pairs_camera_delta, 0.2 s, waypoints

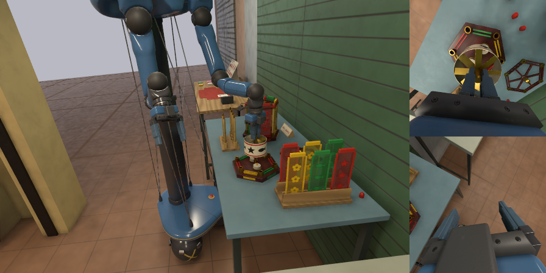R -122 11 829, 25 96 -9, -76 13 -63, 94. L 250 -2 1125, 9 90 43, 83 -31 47, 17. Base. Camera 1447, -9 -90 -42

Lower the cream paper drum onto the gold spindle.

R: position x=+0 y=+0 z=+0 | L: position x=+0 y=+5 z=+2 grip=-5 | base forward=+0 left=+0 turn_left=+0.0
